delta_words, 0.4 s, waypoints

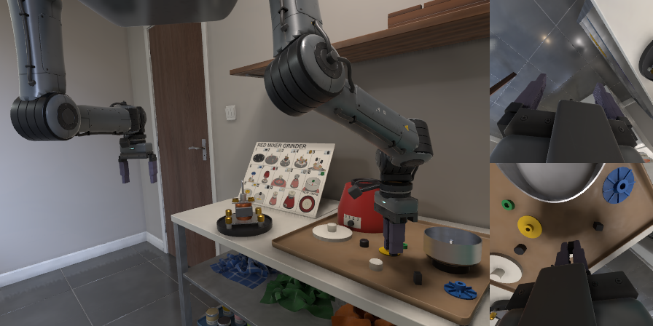R 332 302 634, 0 100 0, 5 0 -100, 11. L -366 176 957, 0 100 0, 98 0 -20, 94. Base. Camera 365, -1 14 99, 100 5 0

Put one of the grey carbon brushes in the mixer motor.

R left 115 up 60 away 101 tipaway 0 close 4 L left 1 away 1 B500500500
